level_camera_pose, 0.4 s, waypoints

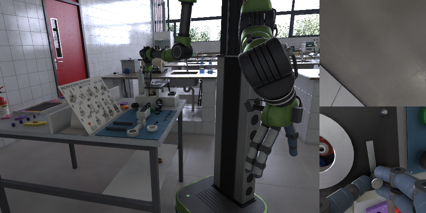R -97 275 1646, -8 98 -17, -30 -18 -94, 3, tips 0 -10 145, 12 11 147, -12 10 147. L 257 263 449, 0 100 0, 87 0 50, 126, tips 0 75 145, 12 -74 147, -12 -74 147. Base. Camera 438, -1 27 96, 100 4 0
R476569662492598483470482406003t500500500i500500500m500500500 L564566362500600500587500550126t500500500i500500500m500500500 B500500500

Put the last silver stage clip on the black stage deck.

R476569662492598483470482407019t500490501i500508500m500508500
